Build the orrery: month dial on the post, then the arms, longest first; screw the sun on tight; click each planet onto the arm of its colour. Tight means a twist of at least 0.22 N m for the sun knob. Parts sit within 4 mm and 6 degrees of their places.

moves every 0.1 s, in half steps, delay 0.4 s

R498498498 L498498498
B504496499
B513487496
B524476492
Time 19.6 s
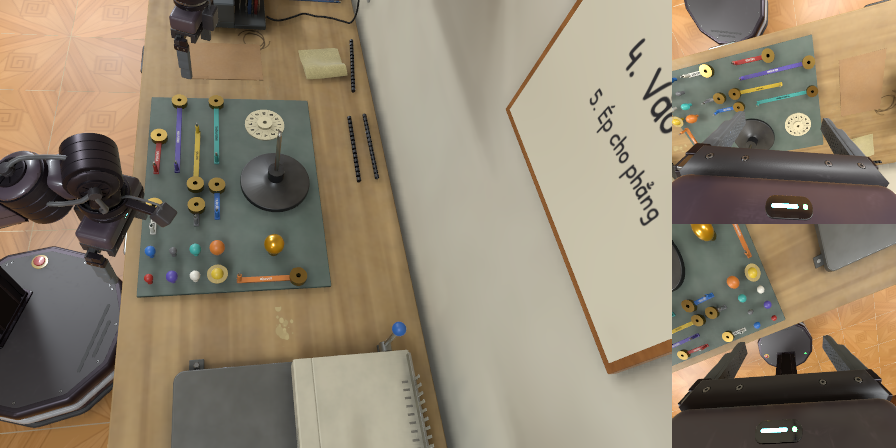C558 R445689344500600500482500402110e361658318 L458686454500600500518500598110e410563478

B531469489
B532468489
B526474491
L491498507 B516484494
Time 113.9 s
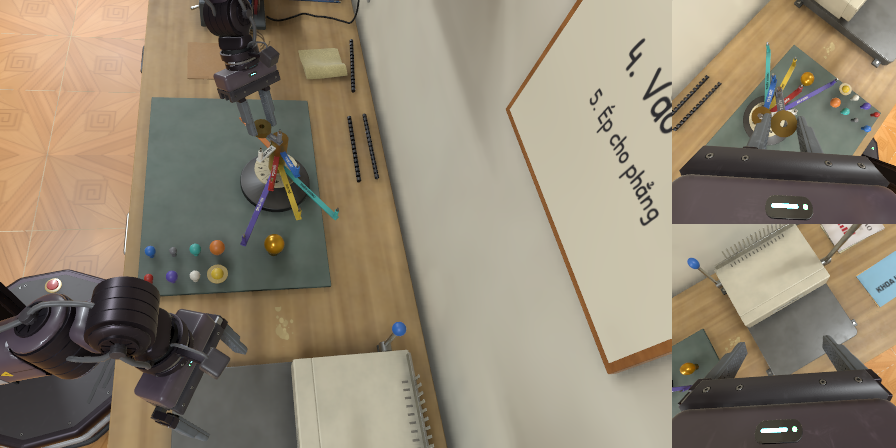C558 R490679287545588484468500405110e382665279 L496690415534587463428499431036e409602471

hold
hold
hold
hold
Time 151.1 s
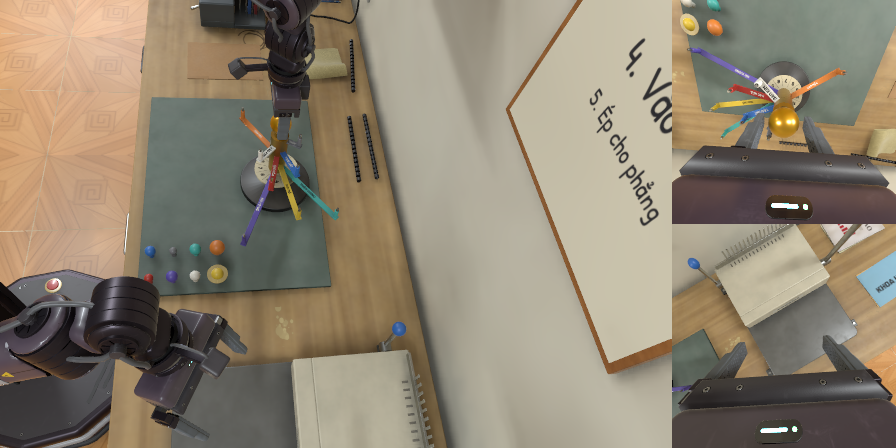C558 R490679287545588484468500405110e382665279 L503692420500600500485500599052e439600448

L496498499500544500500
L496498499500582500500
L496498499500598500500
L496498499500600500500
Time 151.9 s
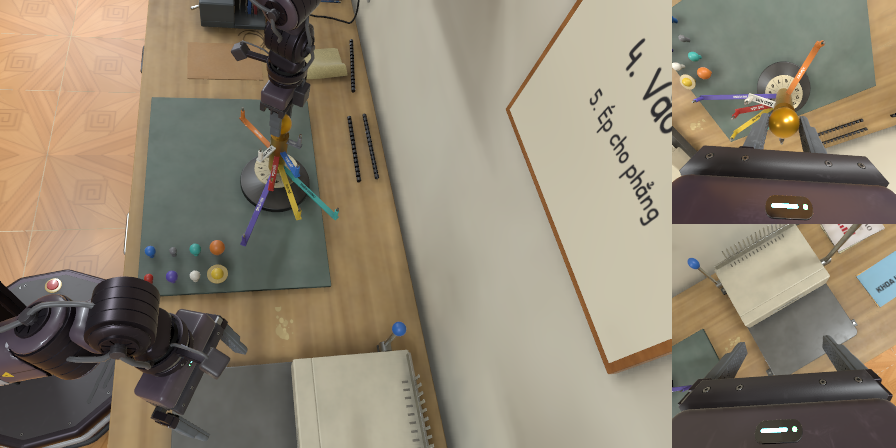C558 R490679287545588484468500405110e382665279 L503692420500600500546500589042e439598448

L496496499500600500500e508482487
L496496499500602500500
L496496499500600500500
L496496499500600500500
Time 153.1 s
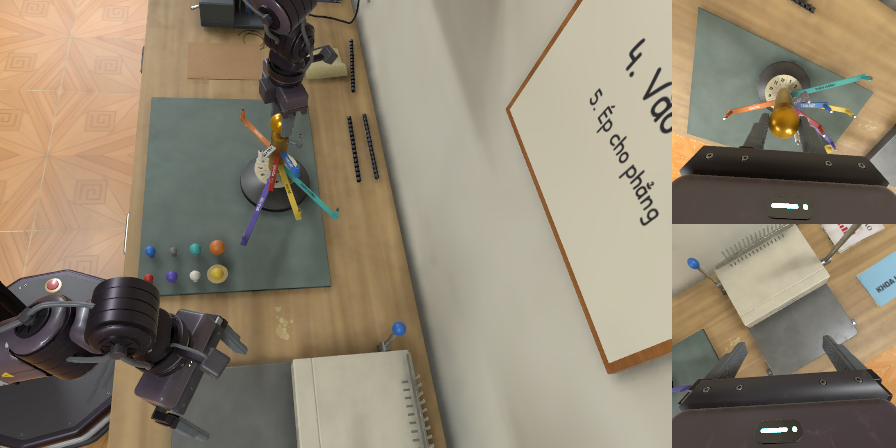C558 R490679287545588484468500405110e382665279 L504692420500600500533500406042e440590446

L496496499500600500500
L496496499500602500500e507502491
L496496499500602500500
L496496499500596500500e505502493
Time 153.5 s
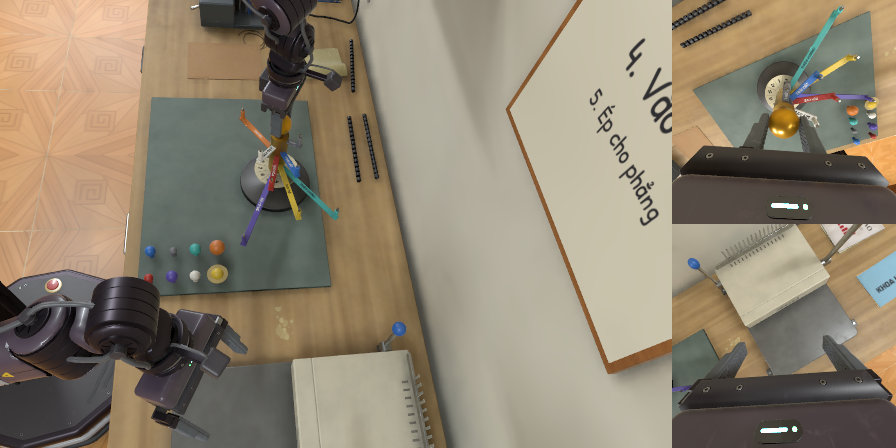C558 R490679287545588484468500405110e382665279 L503692420500600500458500409042e440590446

L496496499500560500500
hold
L496496499500506500500
hold
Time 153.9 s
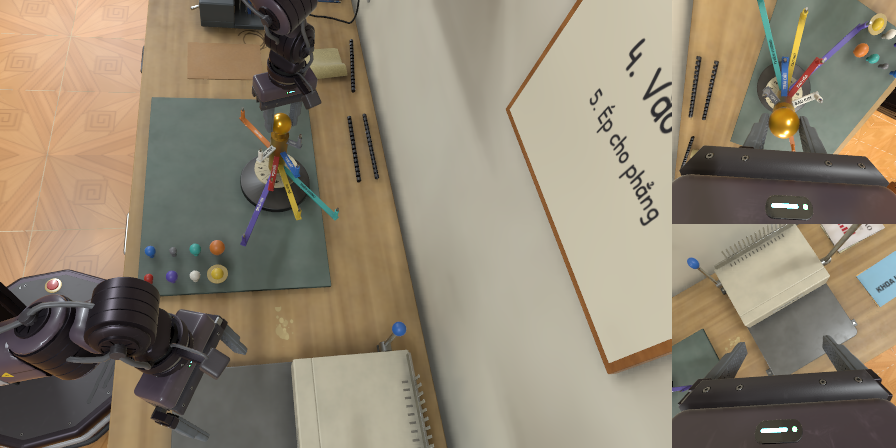C558 R490679287545588484468500405110e382665279 L503692420500600500407500463042e440590446

hold
L496496499500502500514
hold
hold
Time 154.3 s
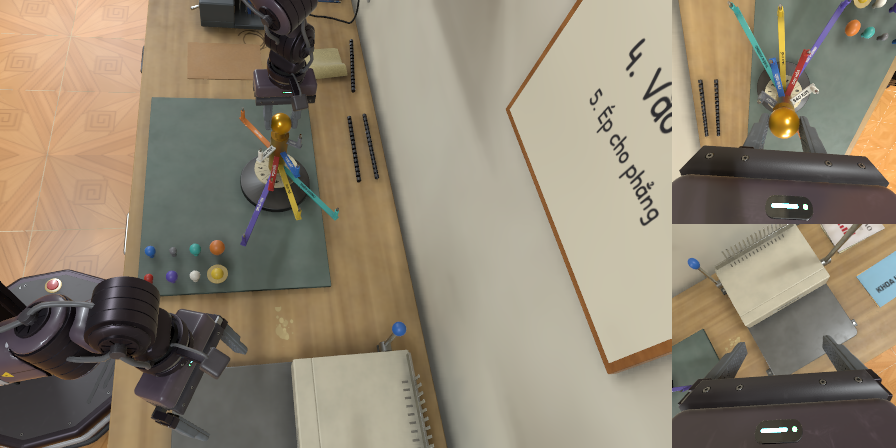C558 R490679287545588484468500405110e382665279 L503692420500600500402500479042e440591446

hold
hold
hold
hold
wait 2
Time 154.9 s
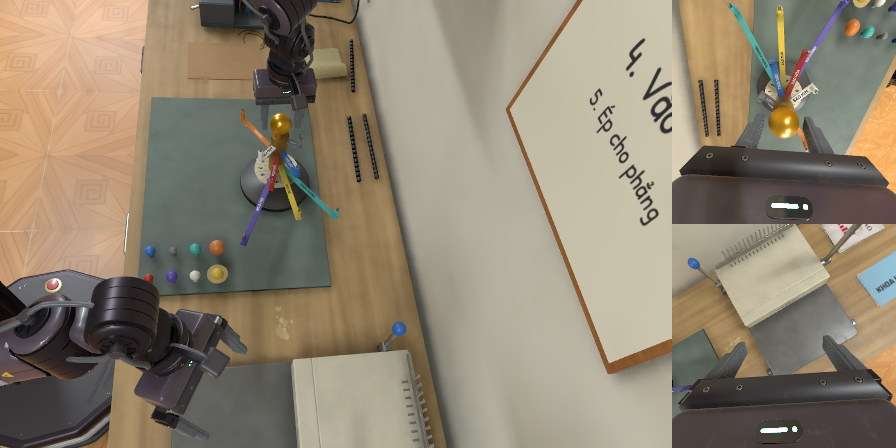C558 R490679287545588484468500405110e382665279 L503692420500600500402500480056e440590446

hold
hold
L498498498
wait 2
L496472499
L491448493502498500497
L475448469502492498500
L457466444500486500500
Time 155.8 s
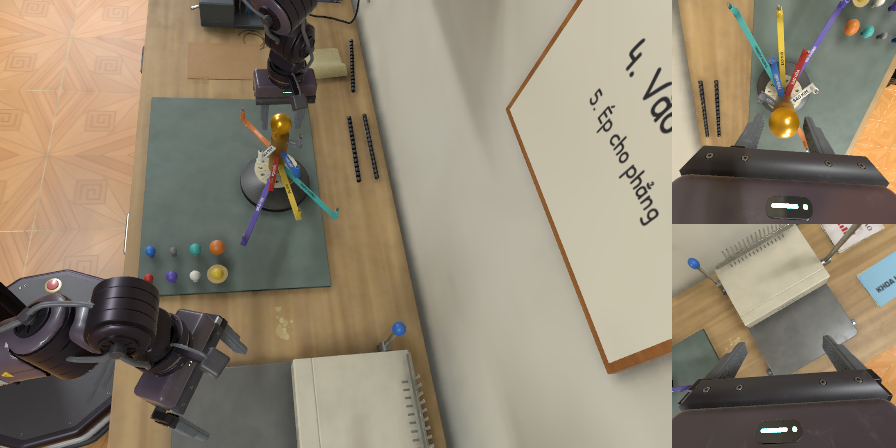C558 R490679287545588484468500405110e382665279 L503692420500600500402500480056e441591446

L449498431500480500500
L446528425500478500496
L444544426500480502500
L446548425498480502497
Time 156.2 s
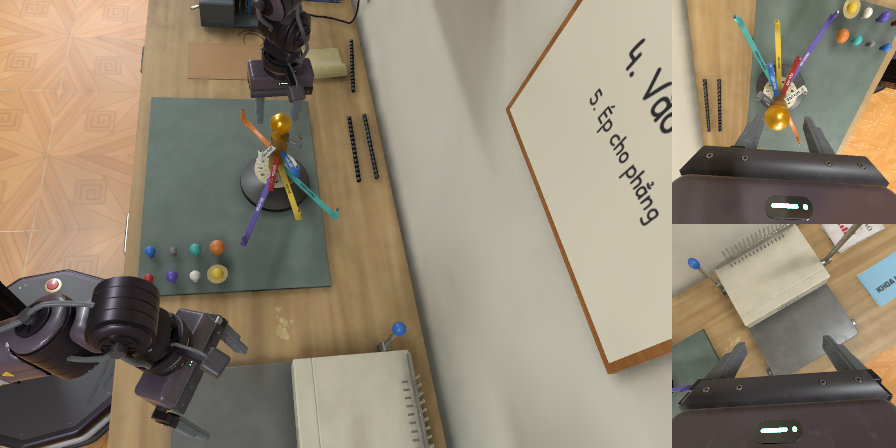C558 R490679287545588484468500405110e382665279 L500683415501600500403501476055e438587448

L446550427498480500500
L444548428500480498500
L444548428500480500500
L444550428500480500495
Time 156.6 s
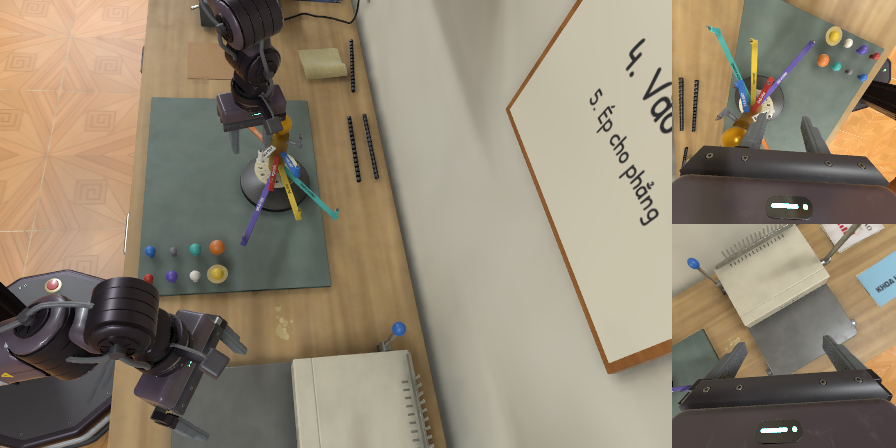C558 R490679287545588484468500405110e382665279 L489690399500600500408500461046e439590447

L446550427500480500500
L448550427500480500500
L447550429500480500500e522536446
L447548429500480498496e519536442
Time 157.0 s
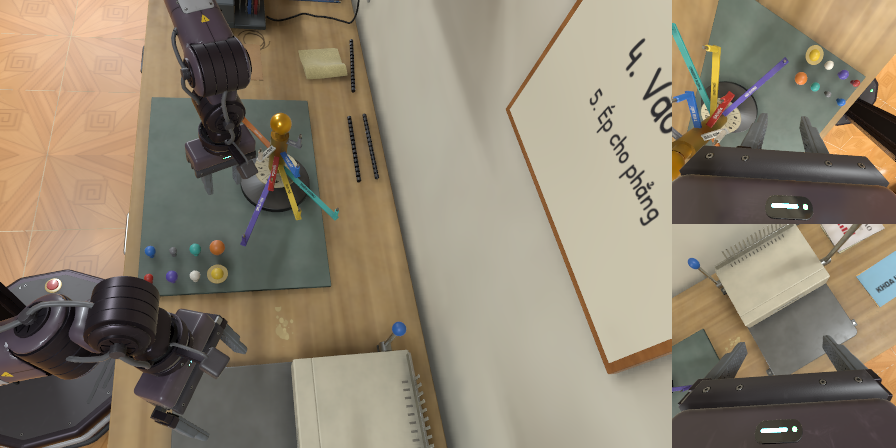C558 R490679287545588484468500405110e382665279 L477701384500600500415500447041e444596441

L449548431500480498500e515540441
L451550435500482500500
L462548449498486500500
L472544466498490500500
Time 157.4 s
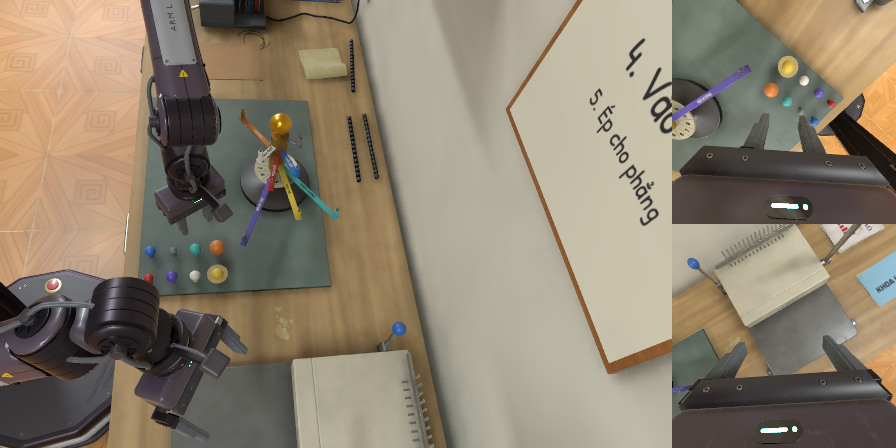C558 R490679286545588484468500405110e382665279 L465713368500600501425500434037e449604430

L483534482500494500500
L491522491
L495510497
L498502500500500498500
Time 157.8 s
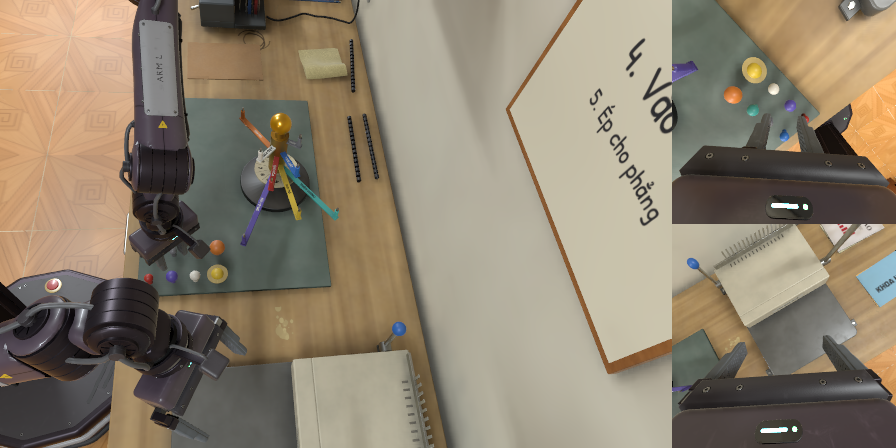C558 R490679286545588484468500405110e382665279 L456724355500600500434500425037e451614418

hold
hold
hold
hold
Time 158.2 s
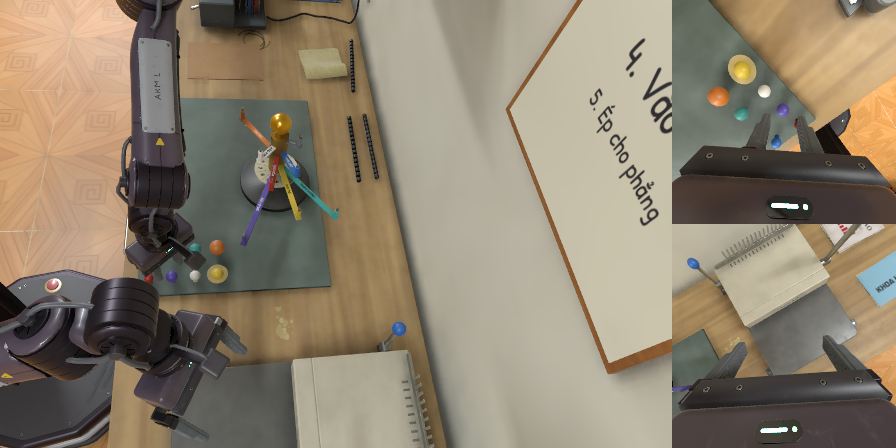C558 R490679286545588484468500405110e382665279 L455729353500600500435500424037e451618414

L498500502
hold
hold
hold
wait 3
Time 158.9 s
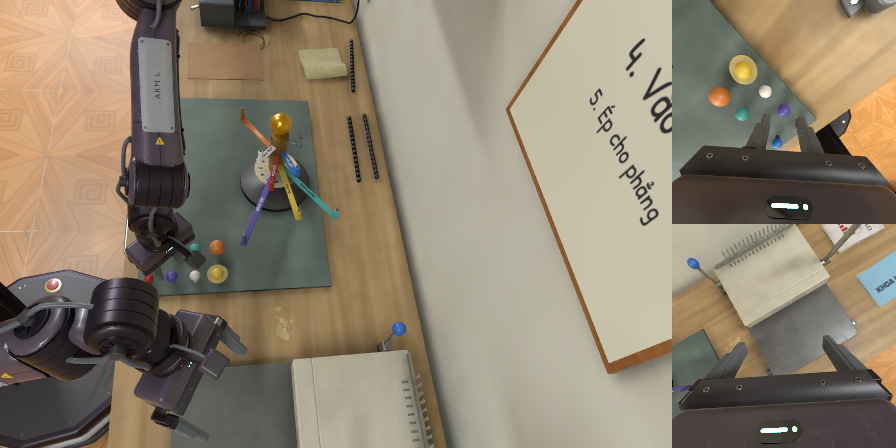C558 R490679286545588484468500405110e382665279 L455729353500600500435500424037e451618415

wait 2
L500518500
L500538502
L498546500
L498542500
L498530500
L498518500
L498508500
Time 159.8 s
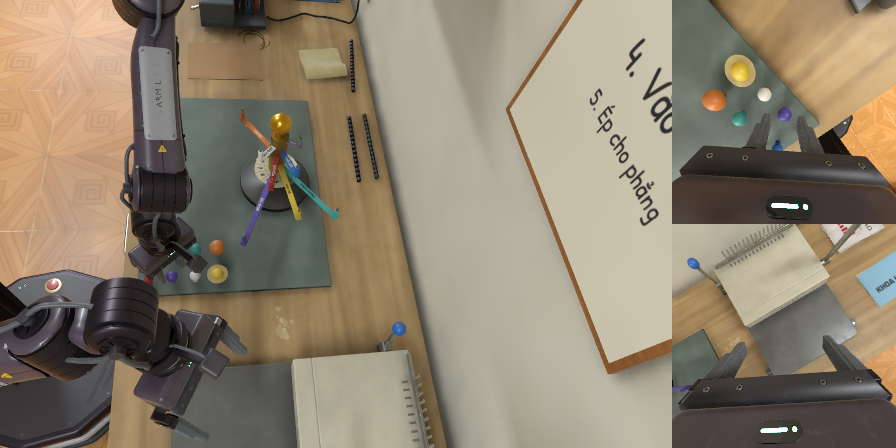C558 R490679286545588484468500405110e382665279 L455734354500600500435500424037e450620414

hold
hold
L498498500500500500463
hold
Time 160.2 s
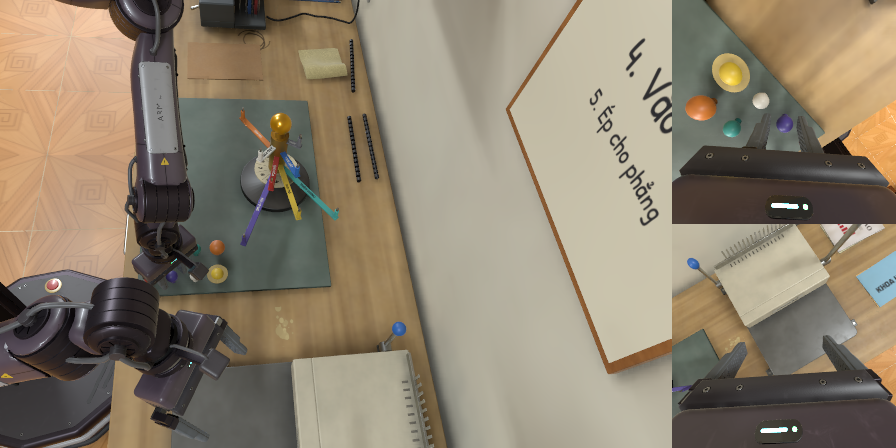C558 R490679286545588484468500405110e382665279 L455741353500600500435500424037e449624411

hold
hold
hold
hold
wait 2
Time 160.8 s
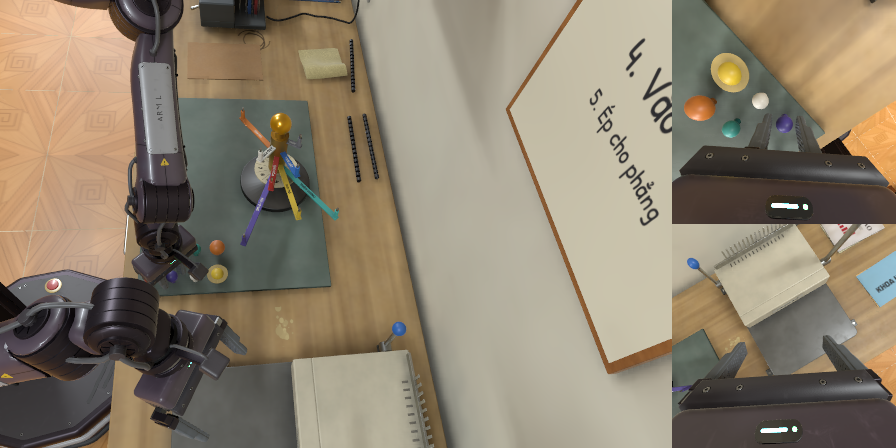C558 R490679286545588484468500405110e382665279 L455741353500600500435500424026e449624411

L498492500
L498486500
L498476500
L500466502
L507446505
L518430509
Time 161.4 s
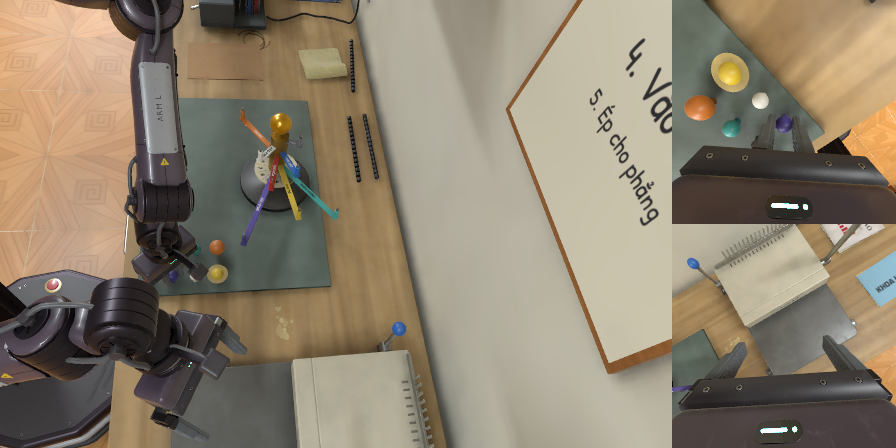C558 R490679286545588484468500405110e382665279 L455740353500600500435500424022e449624411

L540430520
L560440531
L570446536e505458519
L574448535e504462514
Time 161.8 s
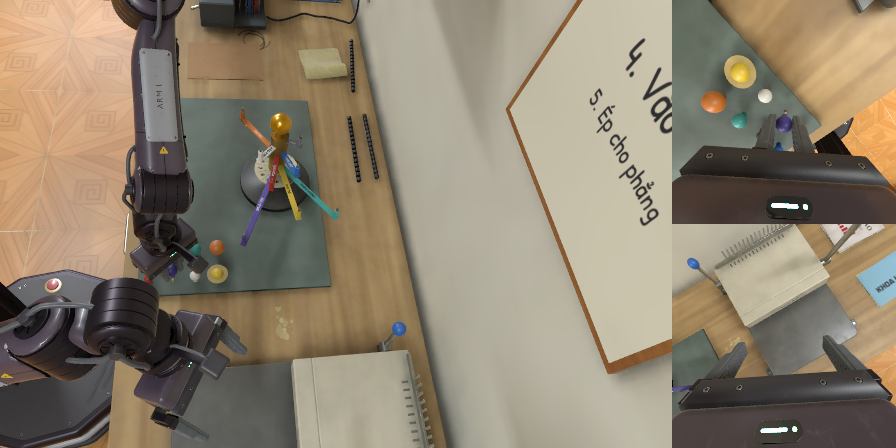C558 R490679286545588484468500405110e382665279 L456732354500600500435500424022e450620414

L572450535e504466510
L566454534
L557464530
L546476523
